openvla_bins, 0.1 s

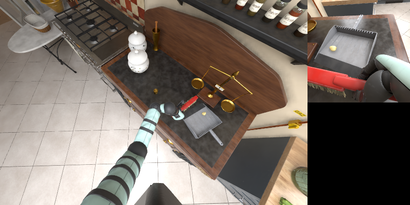R 206 59 805, 21 -30 93, 52 84 15, 0, tips 14 36 123, 21 55 126, 5 45 121, -11 47 122, -29 51 108. Base. Camera 866, 0 -36 -93

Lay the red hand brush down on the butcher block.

116 124 133 125 125 115 0 128 128 128 128 128 128 128 128 128 128 128 128 128 128 128 128 128 128
